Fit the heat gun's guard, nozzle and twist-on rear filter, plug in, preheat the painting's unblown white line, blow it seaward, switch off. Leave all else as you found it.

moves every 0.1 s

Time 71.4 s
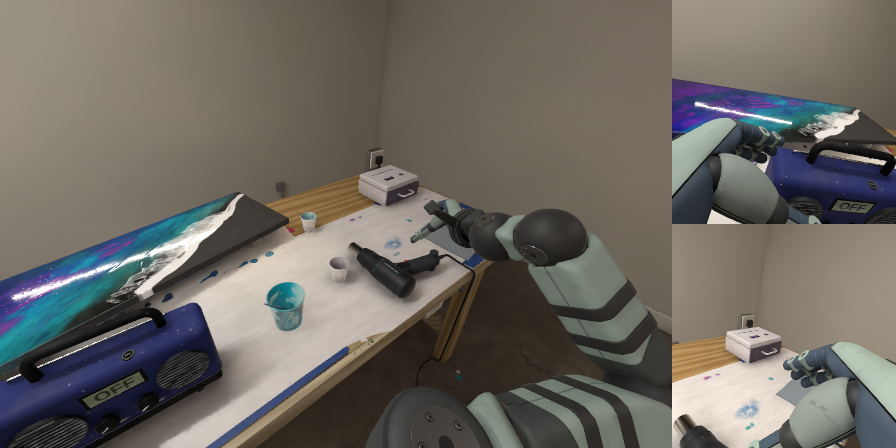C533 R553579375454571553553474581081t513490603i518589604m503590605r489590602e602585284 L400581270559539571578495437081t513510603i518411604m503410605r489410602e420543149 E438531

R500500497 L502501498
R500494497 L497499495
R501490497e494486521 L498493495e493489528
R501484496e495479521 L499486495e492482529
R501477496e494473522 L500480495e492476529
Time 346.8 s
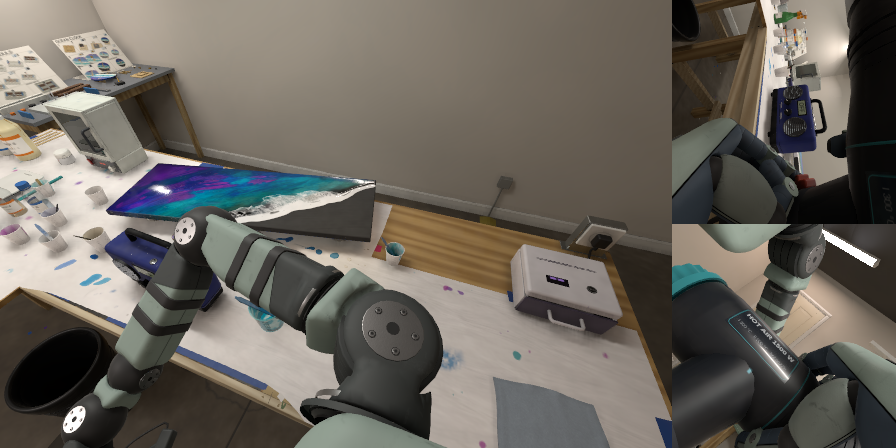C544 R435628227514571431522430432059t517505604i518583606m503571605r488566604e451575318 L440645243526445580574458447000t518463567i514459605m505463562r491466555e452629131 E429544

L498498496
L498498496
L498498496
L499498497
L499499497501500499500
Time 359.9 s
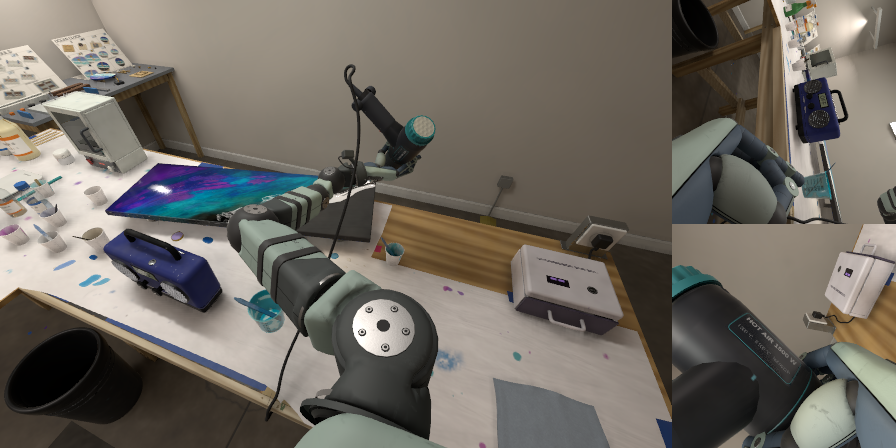C545 R548591413562452562578544456060t512506604i519583606m503572605r488569604e464586331 L438653219536458583572456447000t518463568i515461604m505463562r491466555e451614117 E429544

R518499508
R517499508499500501500
R517499508
R516499509
R516499508
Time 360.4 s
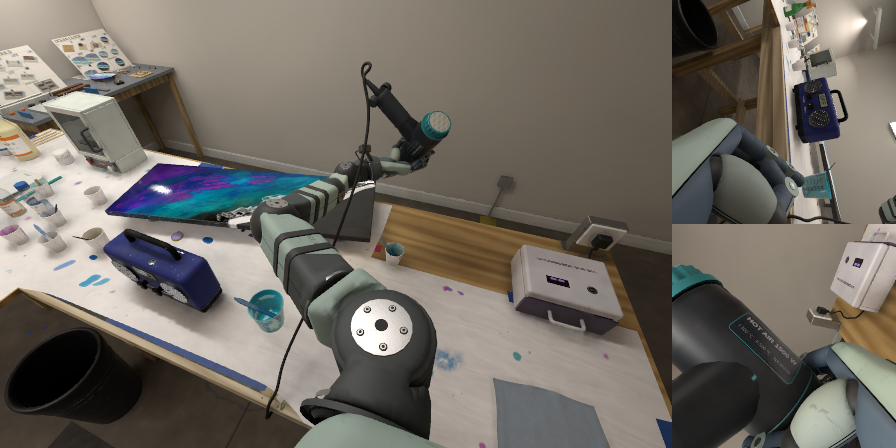C545 R558591419562453563578544456060t512506604i518583606m503572605r488569604e472587337 L438653219536458583572456447000t518463568i515461604m505463562r491466555e451614117 E429544

R517500508
R516500507
R509499503
R502499499
hold
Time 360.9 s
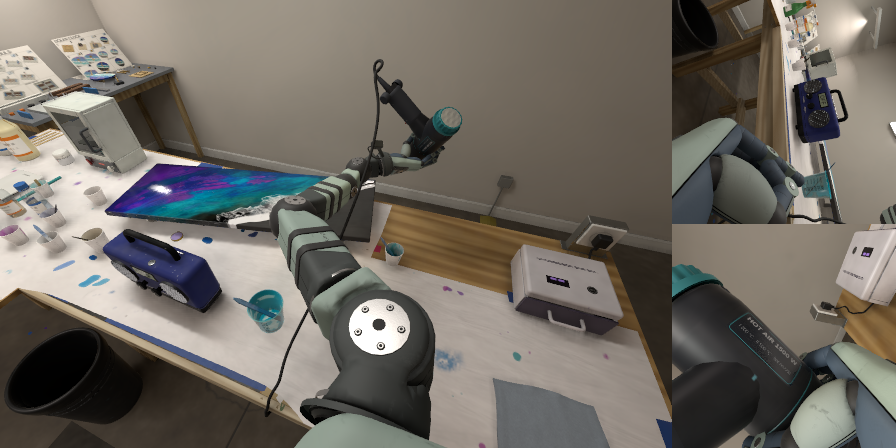C545 R565591423562453563578543456060t512506604i518583606m503572605r488569604e478589340 L438653218536458584572456447000t518463568i515461604m505463562r491466555e450614117 E429544

hold
hold
hold
R490499492
R481499486
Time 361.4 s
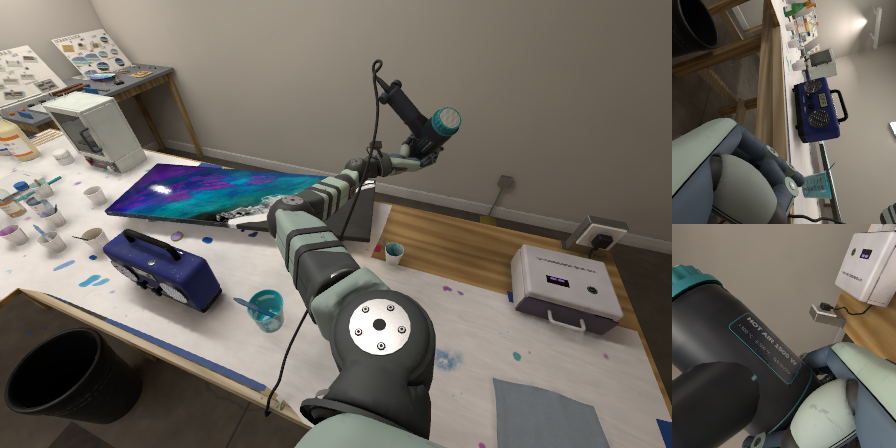C545 R563591421562453563578544456060t512506604i518583606m503572605r488569604e477588340 L438653218536458584572456447000t518463568i515461604m505463562r491466555e450614117 E429544

R474498484
R476498484500501501500
R477499485e508502504
R479500486e507502504
R478500486e504503502
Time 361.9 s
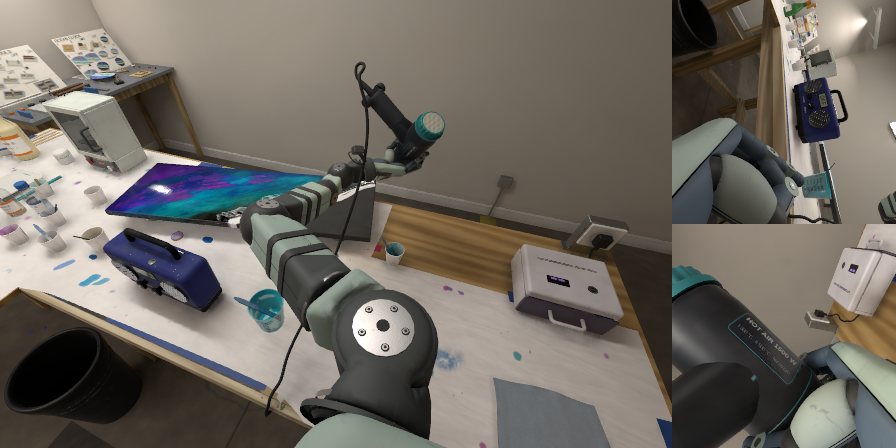C545 R552591415562453562578544455060t512506604i519583606m503572605r488569604e467586334 L438653219536458583572456447000t518463568i515461604m505463562r491466555e451614117 E429544

R477498485e503503501
R476499485e504503502
R477499486e505500504
R477499486e505500504
R478499486e504502503
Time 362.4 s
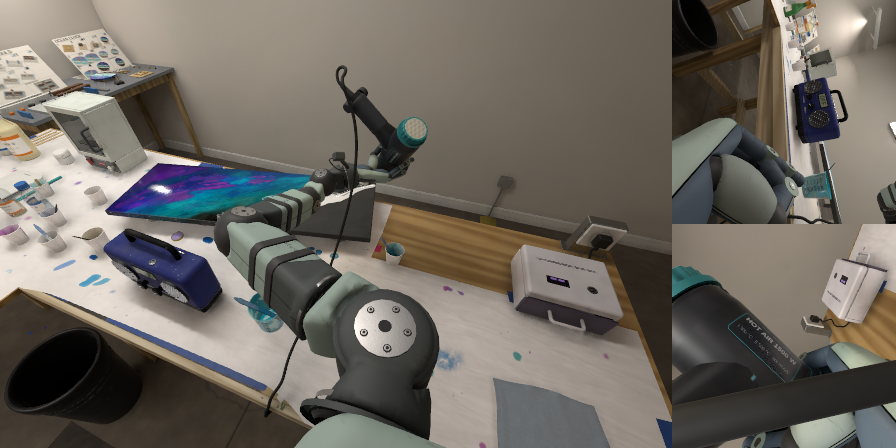C544 R541591408562453563578544455060t511506604i519583606m503572605r488569604e459584327 L438653219536458583572456447000t518463568i515461604m505463562r491466555e451614117 E429544

R477499486e503503502
R477498486e504501503
R477498486e504501503
R477499485e503500503
R477499486e504501503
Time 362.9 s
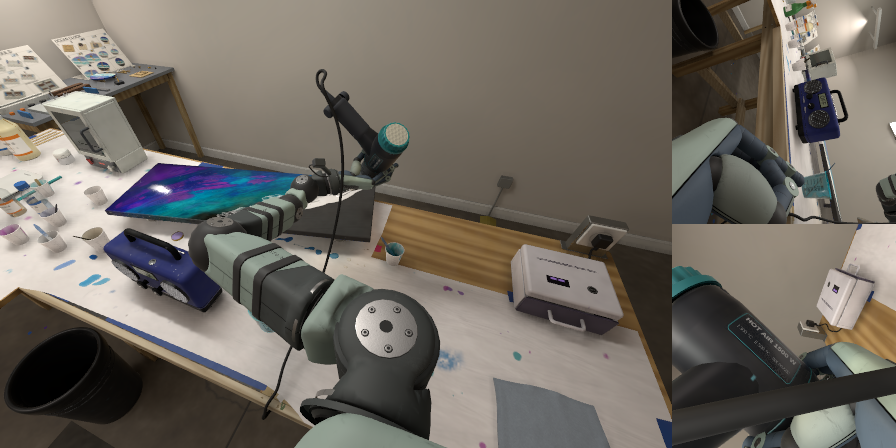C544 R530591402562453562578544455060t511506604i519583606m503572605r488569604e452583319 L438653219536458583572456447000t518463568i515461604m505463562r491466555e451614117 E429544

R477499486e503501503
R477499486e503501503
R480499488e504501505
R494499496e512501516
R508499505e518503526
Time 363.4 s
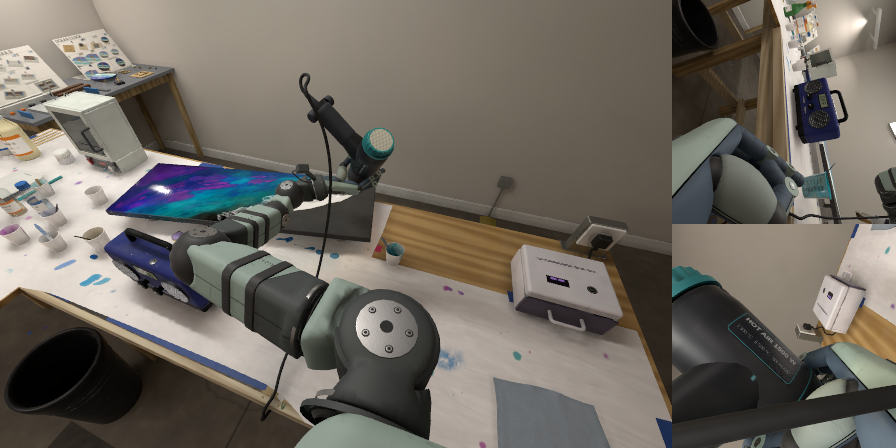C544 R524591398563453562578544455060t511506604i519583606m503572605r488569604e448582314 L438653219536458583572456447000t518463568i515461604m505463562r491466555e451614118 E429544

R517499510e522504531
R518499511e524505531
R517499510e526503532
R516498509e526504531
R516498508e526506529
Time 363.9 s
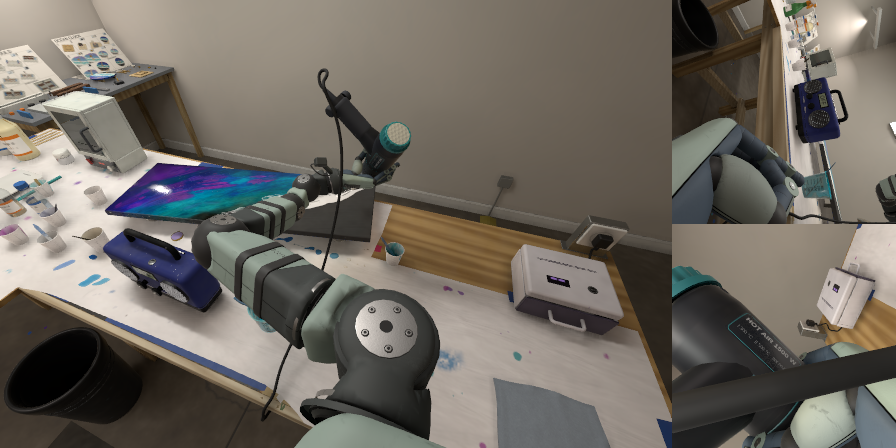C545 R533590404563453562578544455060t511506604i519583606m503572605r488569604e453583320 L438653219536458583572456447000t518463568i515461604m505463562r491466555e451614117 E429544

R517499508e529506530
R517499509e529505530
R517499509e531507529
R516499510e531508528
R516499510e532508528
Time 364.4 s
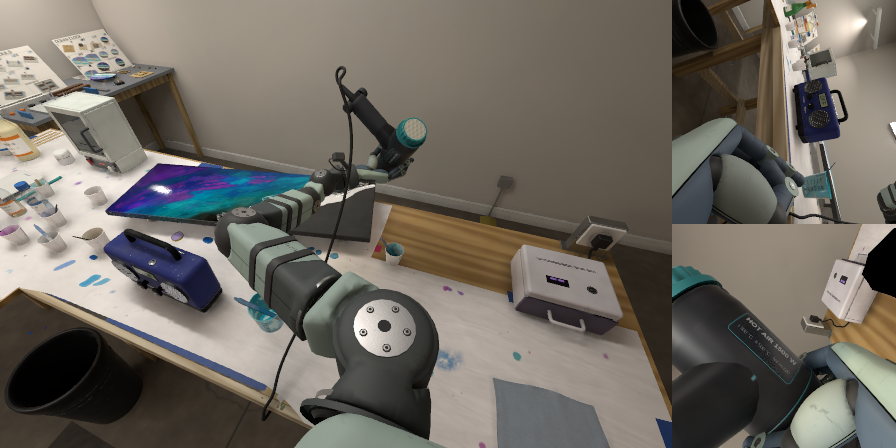C544 R543591410563453562578544455060t511506604i519583606m503572605r488569604e459585327 L438653219536458584572456447000t518463568i515461604m505463562r491466555e451615117 E429544

R516499509e533508527
R517499508e535507527
R516499508e536508526
R517499508e537510525
R516499508e538510524
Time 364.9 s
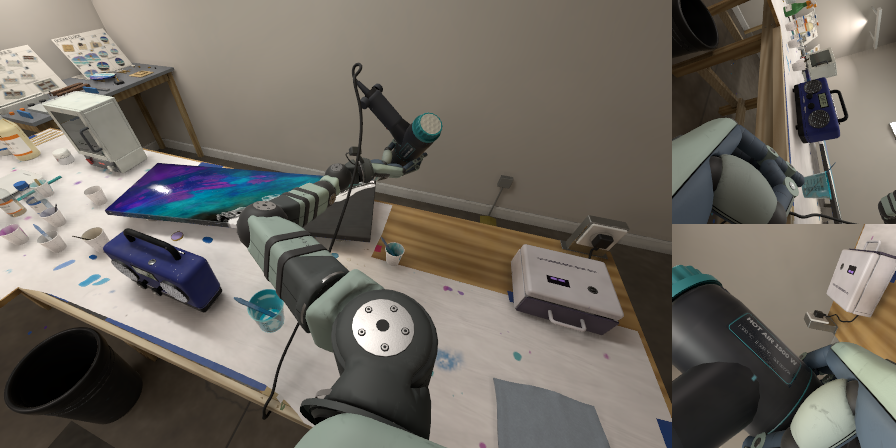C545 R553591415562453562578544455060t511506604i518583606m503572605r488569604e466586333 L438653219536458583572456447000t518463568i515461604m505463562r491466555e451614117 E429544

R516499508e540509524
R517500508e542508524
R514499507e541508522
R502499499e528509514
R487499491e513506506
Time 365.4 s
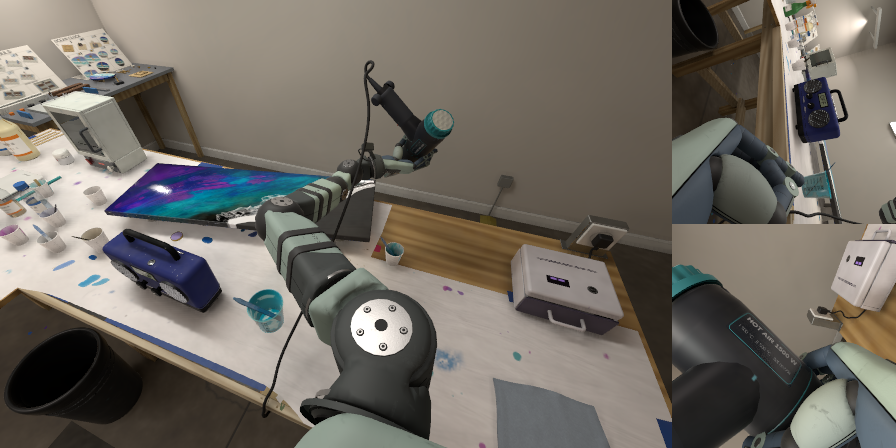C545 R558591418562453562578544455060t511506604i518583606m503572605r488569604e472587337 L438653218536458584572456447000t518463568i515461604m505463562r491466555e450614117 E429544

R478498486e507503503
R477498486e507501504
R479499486e507502504
R480500487e507503504
R480500487e507503504
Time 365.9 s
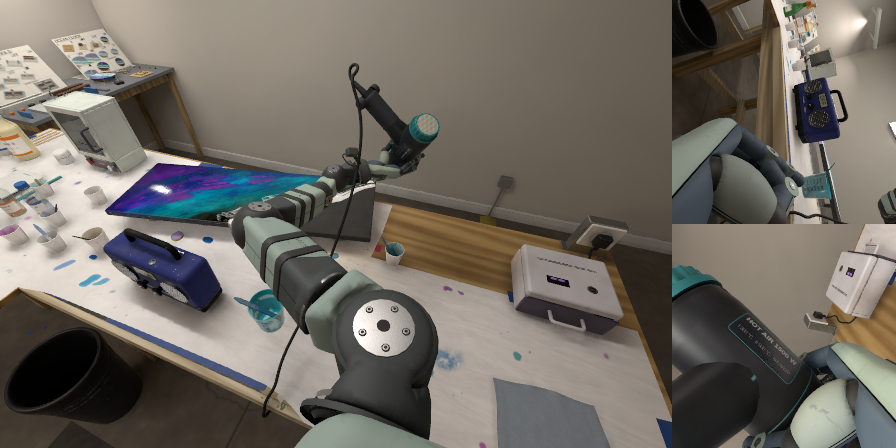C545 R549591413562453562578544455060t511506604i519583606m503572605r488569604e464585332 L438653219536458583572456447000t518463568i515461604m505463562r491466555e451614117 E429544

R479499487e505503503
R479499487e506502504
R479499487e505502504
R479499487e505502504
R479498487e504501504
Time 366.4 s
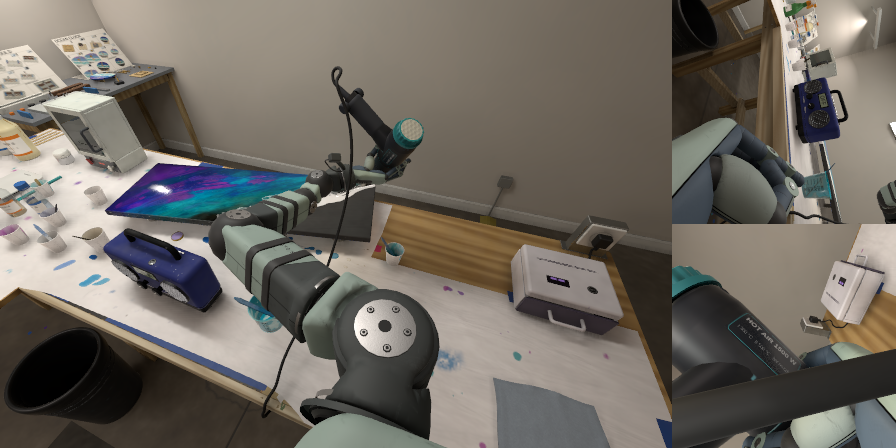C545 R539591407562453562578544455060t511506604i519583606m503572605r488569604e457584325 L438653219536458583572456447000t518463568i515461604m505463562r491466555e451614117 E429544

R480499487e506501505
R480499487e506501505
R479499487e506501505
R479499487e505500505
R480499487e504502504
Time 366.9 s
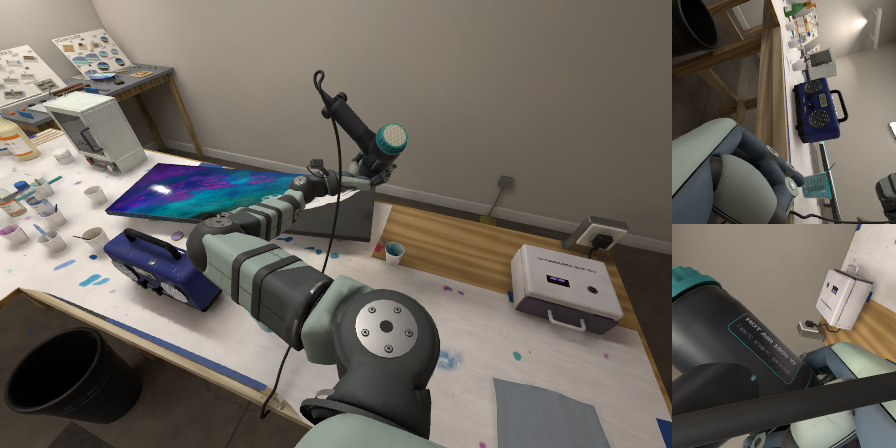C544 R530591402562453562578544455060t511506604i519583606m503572605r488569604e452583319 L438653219536458583572456447000t518463568i515461604m505463562r491466555e451614117 E429544

R479498487e504501504
R479499488e504501505
R481499488e506501506
R487499492e509502510
Re511502515
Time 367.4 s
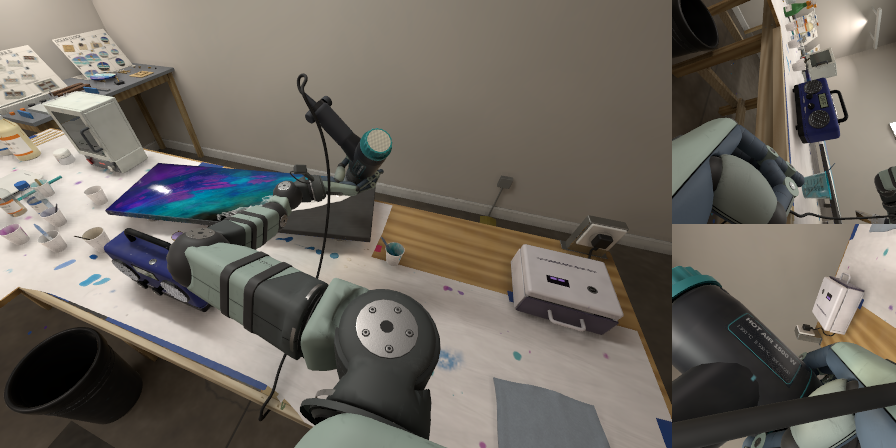C544 R521591397563453562578544455060t511506604i519583606m503572605r488569604e448582312 L438653219536458583572456447000t518463568i515461604m505463562r491466555e451615118 E429544

hold
hold
R498498499500499500500
hold
hold
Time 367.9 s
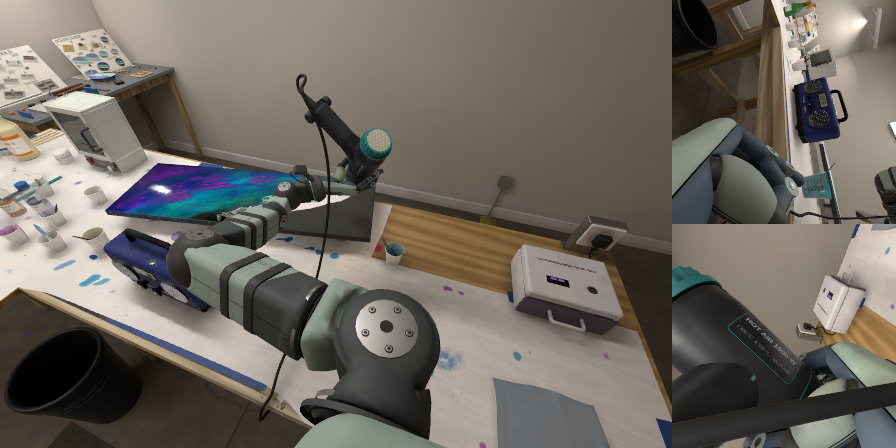C544 R521591397562453563578544456060t511506604i519583606m503572605r488569604e447582312 L438653219536458583572456447000t518463568i515461604m505463562r491466555e451614117 E429544

R498499498
hold
hold
R506499503
R513499508
R517499510
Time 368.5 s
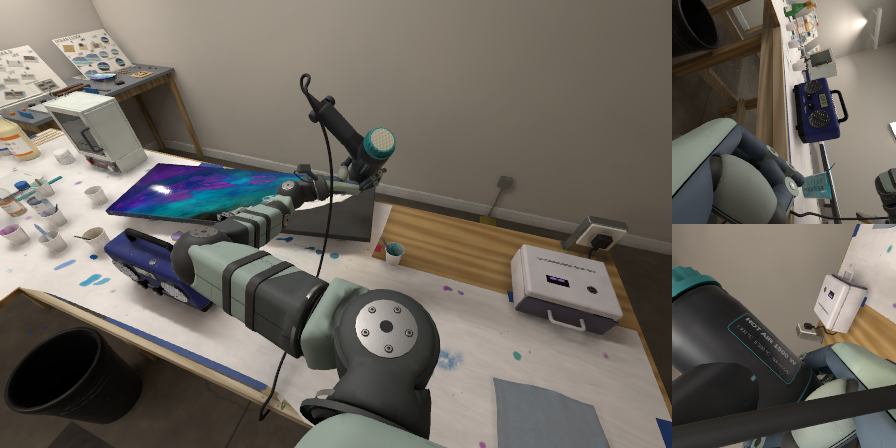C544 R524591399562453563578544456060t511506604i519583606m503572605r488569604e449583315 L438653219536458583572456447000t518463568i515461604m505463562r491466555e451614118 E429544

R517499511
R517499510
R517498509
R517498509
R516498509
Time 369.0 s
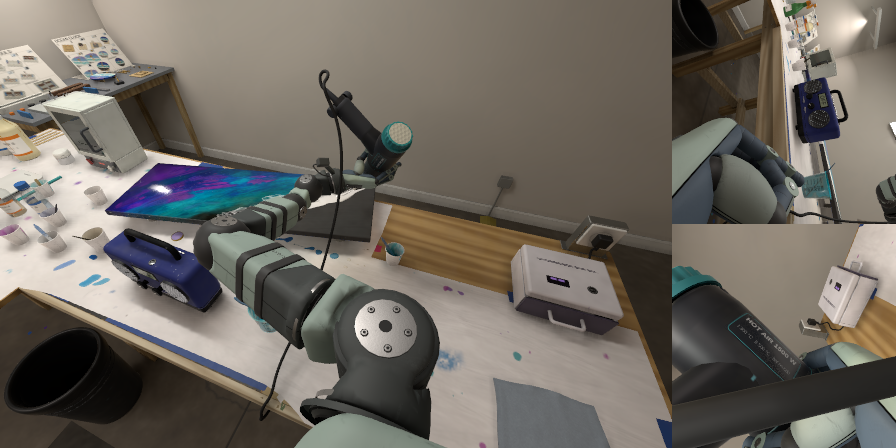C544 R534591404562453563578544456060t511506604i519583606m503572605r488569604e454584321 L438653219536458583572456447000t518463568i515461604m505463562r491466555e451614117 E429544

R517499509
R516499509
R517499509
R516499509500500501500
R517499509
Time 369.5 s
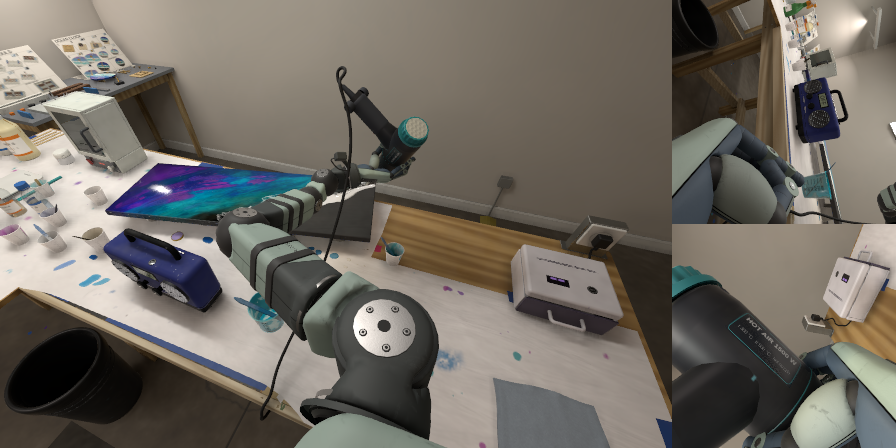C544 R544591410562453563578544456060t511506604i519583606m503572605r488569604e460585328 L438653219536458584572456447000t518463568i515461604m505463562r491466555e451614117 E429544

R516499509
R516499509
R516499508
R517499508
R517499508
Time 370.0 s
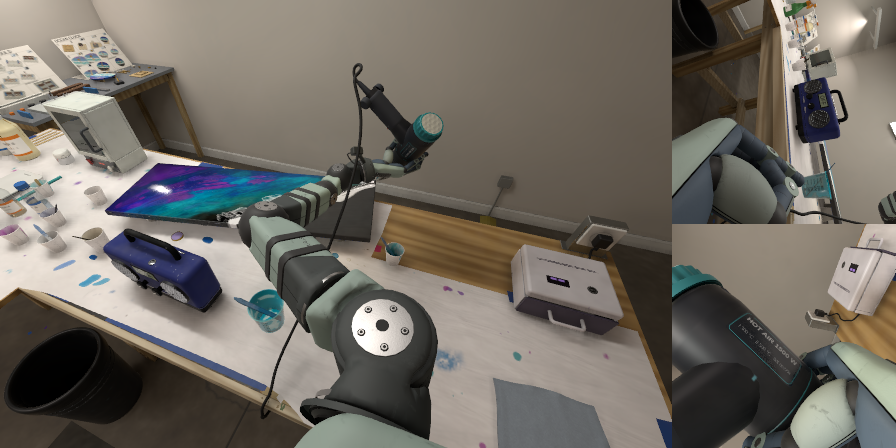C545 R553591416562453562578544456060t511506604i518583606m503572605r488569604e468587334 L438653219536458583572456447000t518463568i515461604m505463562r491466555e451614117 E429544

R517499508
R514500507
R501499500
R487499491
R478499486e508502504
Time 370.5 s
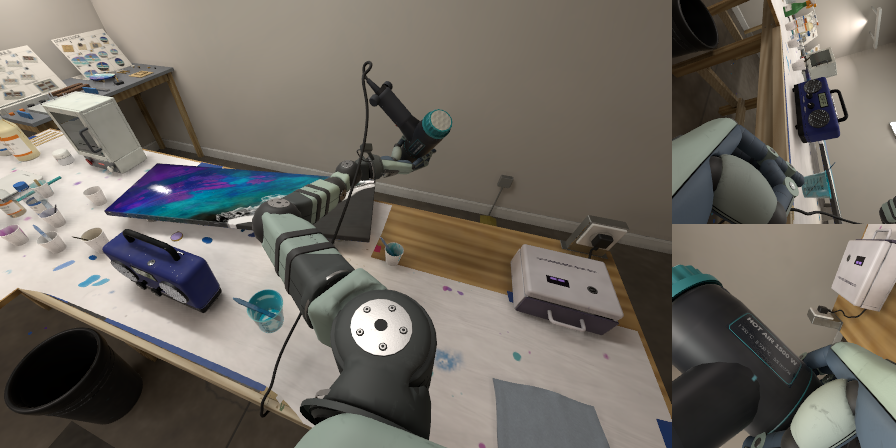C545 R557591418562452563578544456060t511506604i518583606m503572605r488569604e470587336 L438653218536458584572456447000t518463568i515461604m505463562r491466555e450614117 E429544

R477499486e508503504
R479499487e509502505
R481499487e507502504
R481500487e506502504
R479499487e507503504
